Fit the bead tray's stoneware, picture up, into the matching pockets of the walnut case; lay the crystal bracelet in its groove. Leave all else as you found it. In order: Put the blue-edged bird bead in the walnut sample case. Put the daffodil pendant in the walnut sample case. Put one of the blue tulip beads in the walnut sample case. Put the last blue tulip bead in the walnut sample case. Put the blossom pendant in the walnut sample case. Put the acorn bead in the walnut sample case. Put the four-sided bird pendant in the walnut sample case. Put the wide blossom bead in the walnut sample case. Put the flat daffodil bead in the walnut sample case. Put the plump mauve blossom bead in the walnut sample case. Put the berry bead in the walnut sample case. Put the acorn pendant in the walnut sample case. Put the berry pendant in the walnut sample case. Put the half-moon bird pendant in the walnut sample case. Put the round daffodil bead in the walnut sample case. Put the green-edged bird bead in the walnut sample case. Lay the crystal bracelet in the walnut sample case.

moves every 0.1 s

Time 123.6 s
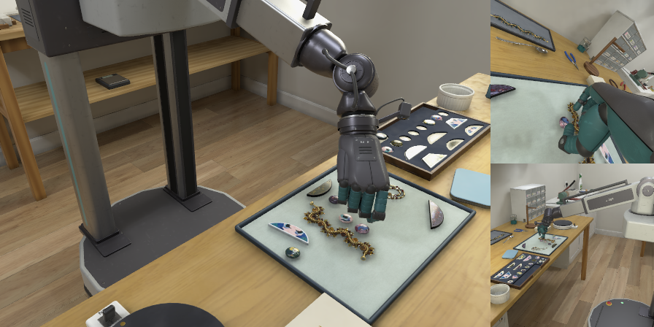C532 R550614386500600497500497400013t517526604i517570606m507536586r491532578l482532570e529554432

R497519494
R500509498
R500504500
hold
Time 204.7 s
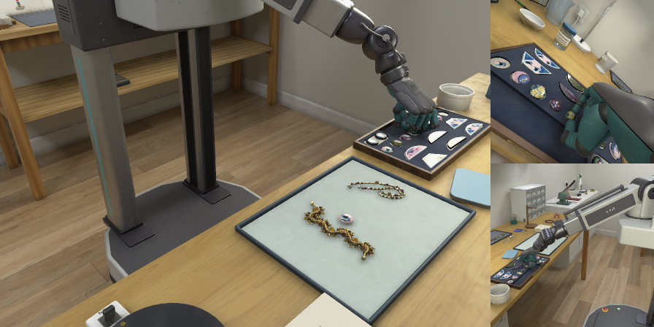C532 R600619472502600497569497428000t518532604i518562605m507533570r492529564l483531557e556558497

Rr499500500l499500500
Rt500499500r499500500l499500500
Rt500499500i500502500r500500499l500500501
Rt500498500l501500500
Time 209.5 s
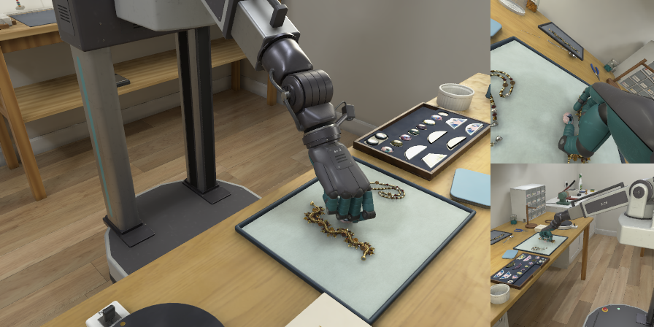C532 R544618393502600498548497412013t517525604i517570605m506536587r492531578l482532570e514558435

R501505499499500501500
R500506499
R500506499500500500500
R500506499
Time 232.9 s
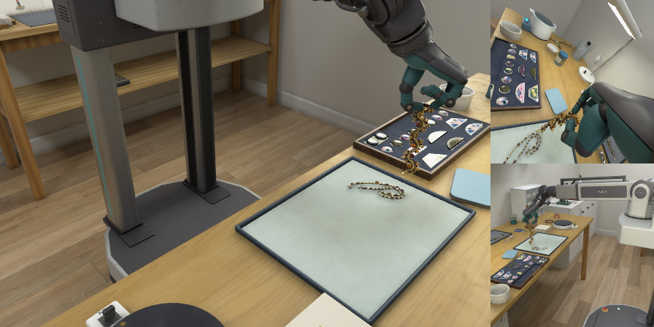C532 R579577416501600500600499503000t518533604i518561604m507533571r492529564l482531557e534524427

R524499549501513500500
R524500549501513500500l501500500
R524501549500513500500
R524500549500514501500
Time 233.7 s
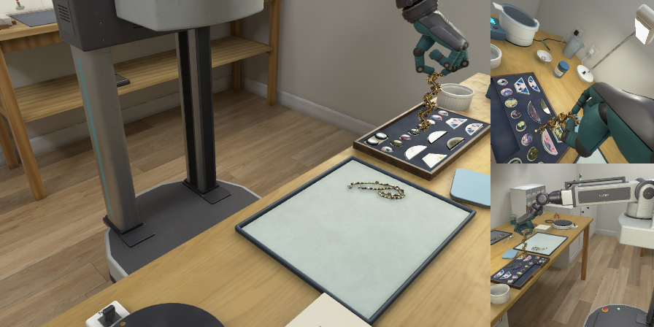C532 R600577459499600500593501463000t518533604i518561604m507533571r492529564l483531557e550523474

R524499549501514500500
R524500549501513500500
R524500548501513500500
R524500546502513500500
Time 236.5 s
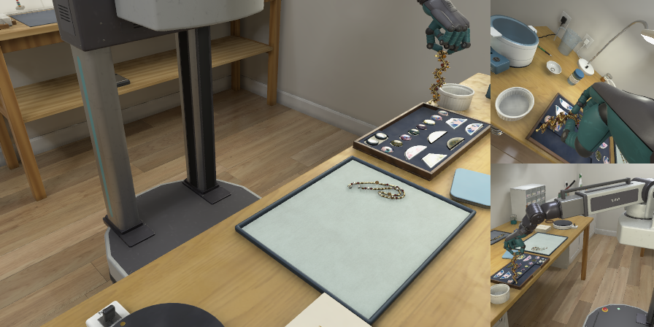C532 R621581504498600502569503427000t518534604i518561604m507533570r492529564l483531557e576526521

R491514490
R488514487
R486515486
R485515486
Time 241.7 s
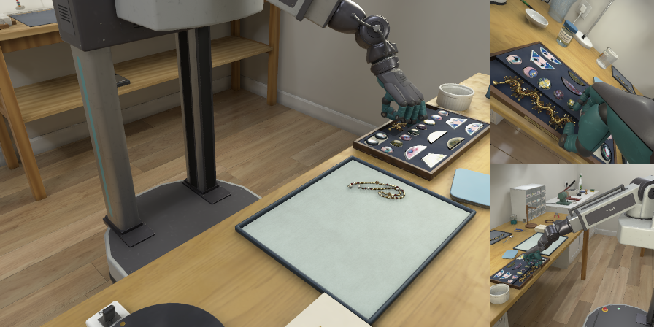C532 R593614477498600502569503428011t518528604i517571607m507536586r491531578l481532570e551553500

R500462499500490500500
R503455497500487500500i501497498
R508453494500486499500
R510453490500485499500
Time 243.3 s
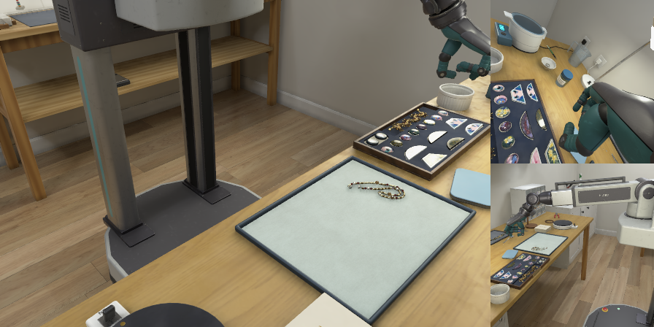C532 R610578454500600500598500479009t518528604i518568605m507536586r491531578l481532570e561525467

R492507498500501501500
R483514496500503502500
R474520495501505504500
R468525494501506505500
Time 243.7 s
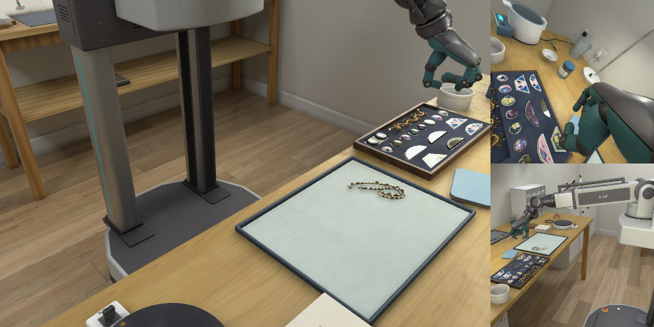C532 R602585452496600501596504474009t518528604i518568605m507536586r491531578l481532570e556528468

R463530493501507505500
R461531493502507505500
R461531493502507506500
R462531493502507506500
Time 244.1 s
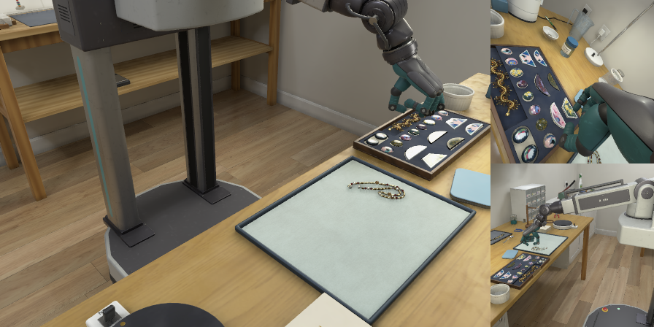C532 R585599450489599505593512464009t518528604i518568605m507536586r491531578l481532570e545537467

R463532493502507506500
R466532493502507505500
R475530495501506504500
R484525496501504504500
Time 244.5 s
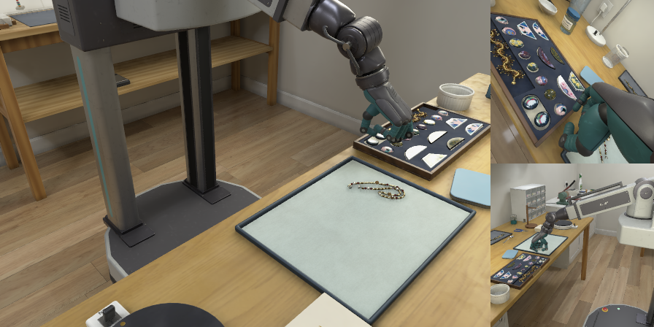C532 R572612448484598508588518456009t518528604i518568605m507536586r491531578l481532570e536547467

R493515498
R498506499
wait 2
R500500499
R499502500
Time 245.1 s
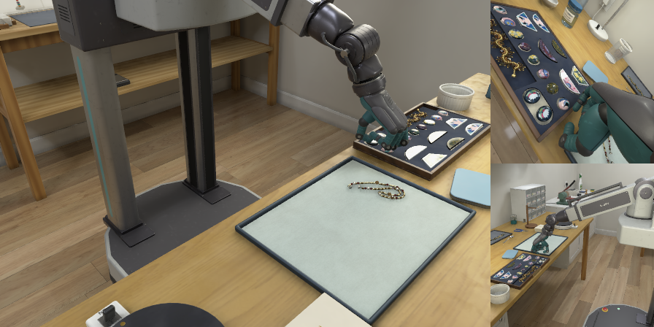C532 R571614448482598509587520456009t518528604i518568605m507536586r491531578l481532570e536550466

R498504500
R499505500
R500506499
R500506499
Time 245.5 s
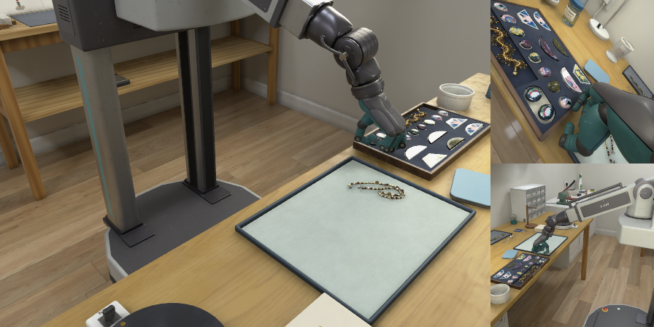C532 R571616448482598509587520456009t518528604i518568605m507536586r491531578l481532570e536552466

R500505500
R500500499
Ri499501501
hold
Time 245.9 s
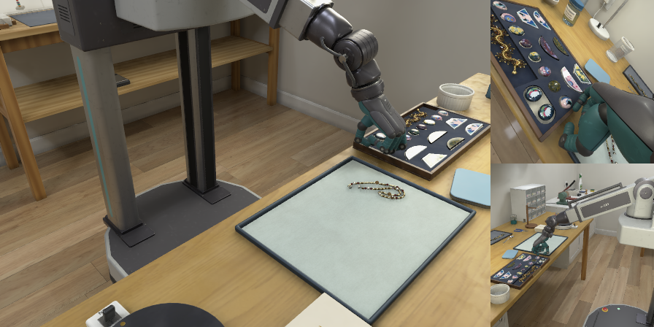C532 R571617448482598509587520456009t518528604i518567605m507536586r491531578l481532570e536552466

hold
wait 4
R500489499
R500476499500499499500
R499463500499497498500
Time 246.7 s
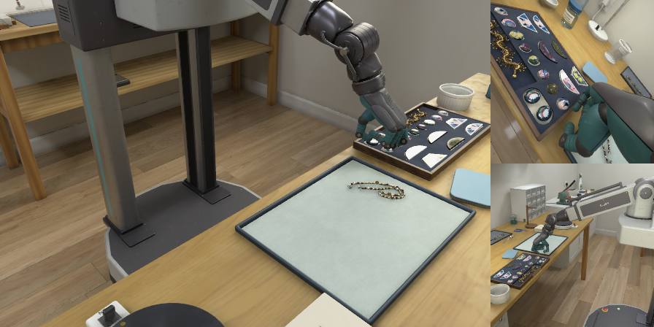C532 R571612448483598509588519456009t518528604i518567605m507536586r491531578l481532570e535548466

R500453500499495497500
R506448498498494496500
R513447498498494495500
R520451501499494495500
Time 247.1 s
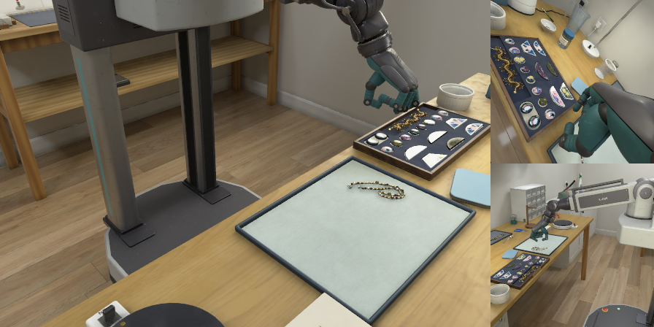C532 R573591448488599504592513463009t518528604i518567605m507536586r491531578l481532570e534531467

R527459505499494496500
R539474507499494496500
R549488508499494495500
R554497507499493495500
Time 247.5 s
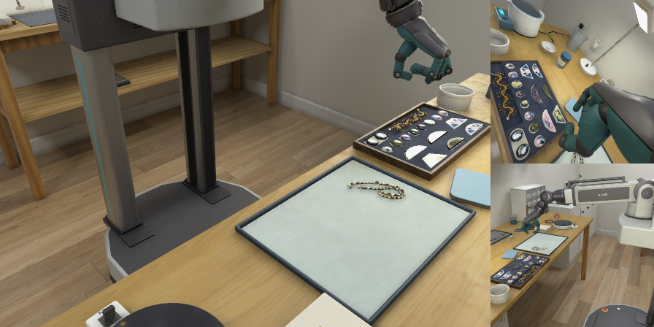C532 R589578451493600502595507471009t518528604i518567605m507536586r491531578l481532570e545523468

R552500506499494495500
R545500505500495495500
R535500505500496496500
R519500502500498497500
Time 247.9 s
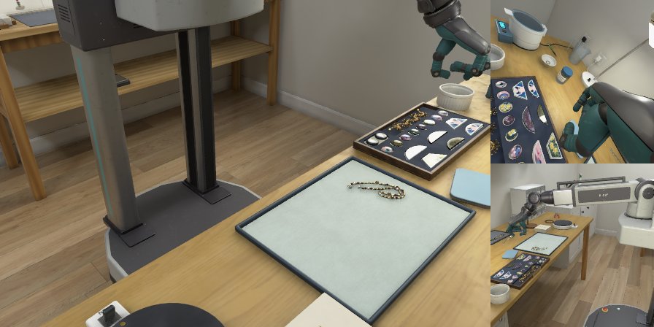C532 R609578453499600500598502478009t518528604i518567605m507536586r491531578l481532570e560524468

hold
R500501499
hold
R500500499
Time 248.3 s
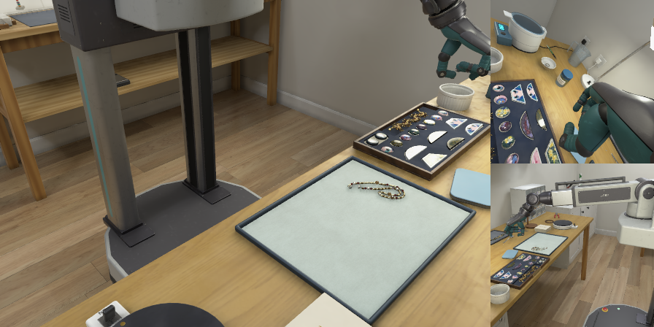C532 R610578454500600500598500479009t518528604i518567605m507536586r491531578l481532570e561525468

hold
R498501498
R492506497500501501500
R484513497501503502500
R475520496501505503500
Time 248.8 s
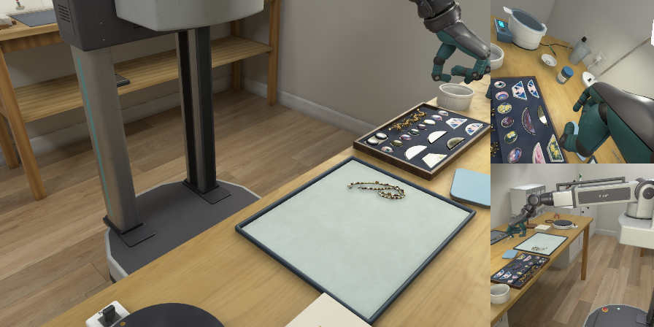C532 R607581453499600501597501477009t518528604i518567605m507536586r491531578l481532570e558527468

R468526494501506505500
R463530493501507506500
R461531493502507506500
R461531493502507505500
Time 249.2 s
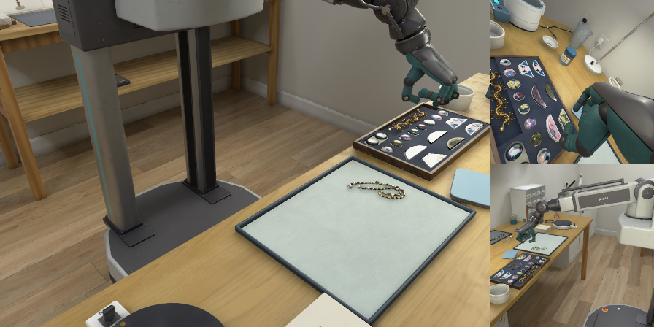C532 R592593451492600503594509468009t518528604i518567605m507536586r491531578l481532570e548535468

R461531492502507505500
R462532493502507506500
R465532494502507506500
R475530495502505505500
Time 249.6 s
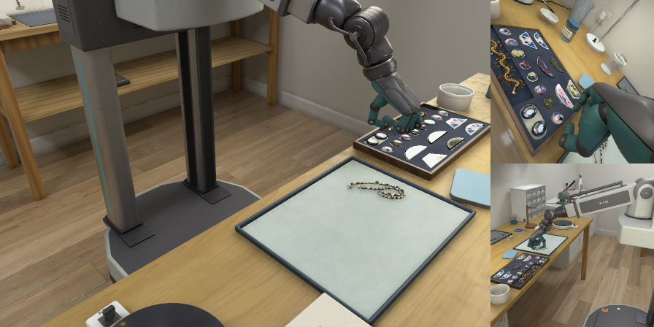C532 R575607449485599508589517458009t518528604i518567605m507536586r491531578l481532570e538544467

R485525497501504503500
R493515498
R498506499
hold
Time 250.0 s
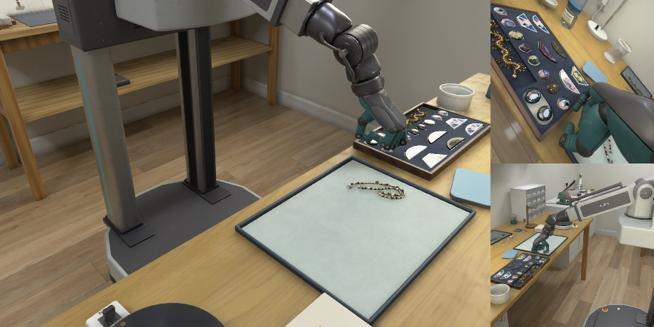C532 R571614448483598509587519455009t518528604i518567605m507536586r491531578l481532570e535550467

R500500499
hold
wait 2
R501502499
R501504499
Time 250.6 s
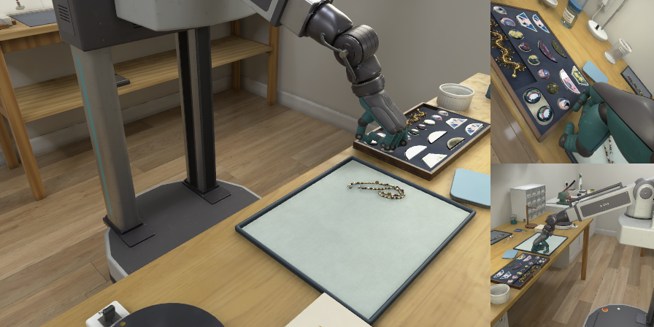C532 R571615448483598509587519455009t518528604i518567605m507536586r491531578l481532570e536550466

R501505499
R500505499
R500504499
R500503499
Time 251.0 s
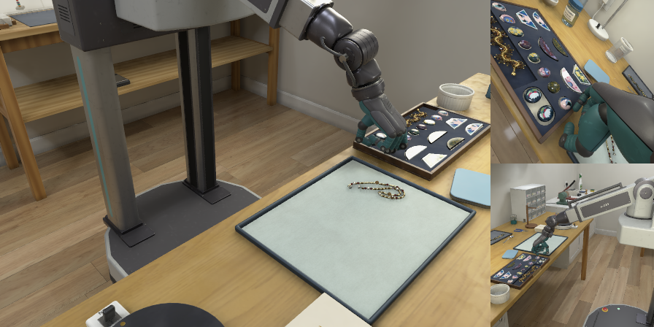C532 R571617448483598509587519455009t518528604i518567605m507536586r491531578l481532570e536552466

R501502500
R501501502
R501501503
R501500502
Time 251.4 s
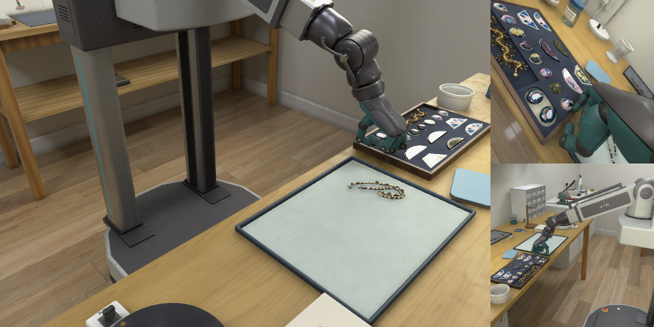C532 R572617449483598509587519455009t518528604i518567605m507536586r491531578l481532570e536552467

R501500501
hold
hold
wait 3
R500500500
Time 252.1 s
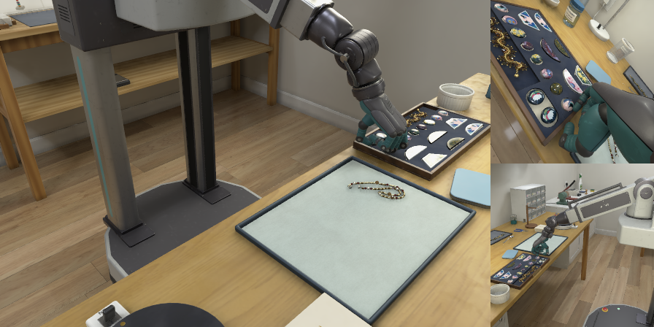C532 R572617449483598509587519455009t518528604i518567605m507536586r491531578l481532570e536552467

R501500501
R501500501
hold
hold
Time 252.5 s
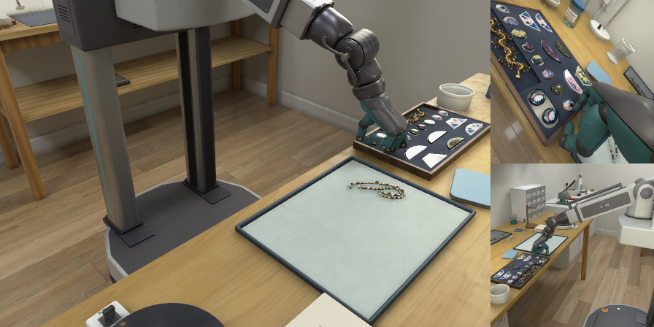C532 R572617450483598509587519455009t518528604i518567605m507536586r491531578l481532570e537552468

R500489499
R500476499500499500500
R500464499499497498500
R501455499499495497500
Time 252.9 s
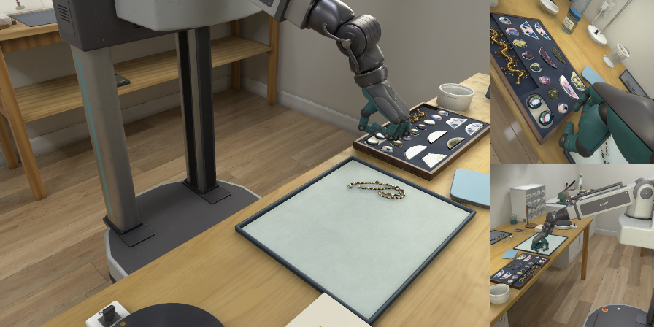C532 R572608450484598508588518457009t518528604i518567605m507536586r491531578l481532570e536545468

R506449498499494496500
R512448497498494496500
R518451501498494496500
R525458505499493495500
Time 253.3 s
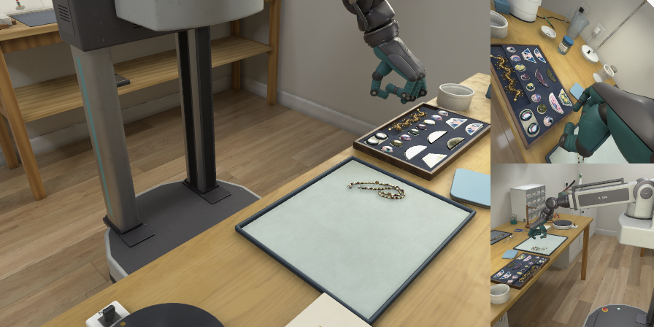C532 R577586450489599504593512464009t518528604i518567605m507536586r491531578l481532570e536528469

R536472506499493495500
R547487504499494495500
R553496504499494495500
R552499504499494495500
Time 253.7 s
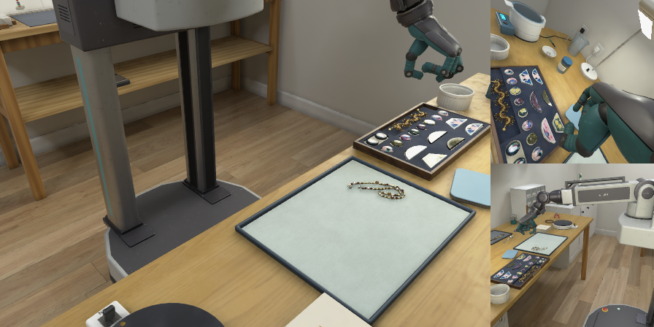C532 R596578452495600501596505473009t518528604i518567605m507536586r491531578l481532570e549523468

R544500503499495496500
R534500502500496496500
R519500501
R506500500500499499500
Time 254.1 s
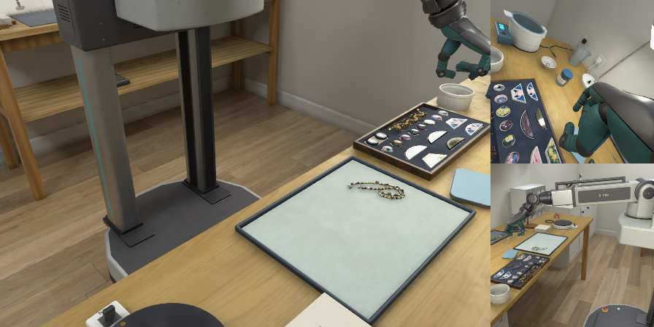C532 R610578454499600500598501479009t518528604i518567605m507536586r491531578l481532570e561524468

hold
hold
hold
hold
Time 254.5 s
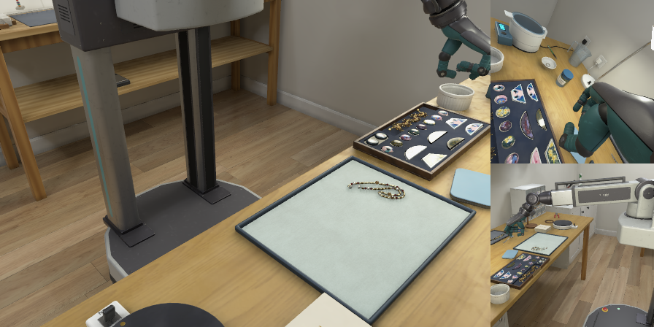C532 R610578454499600500598501479009t518528604i518567605m507536586r491531578l481532570e561524468

hold
hold
hold
hold
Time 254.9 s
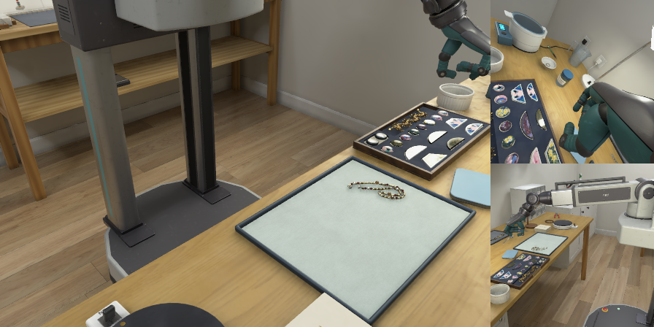C532 R610578454500600500598500479009t518528604i518567605m507536586r491531578l481532570e561524468

done
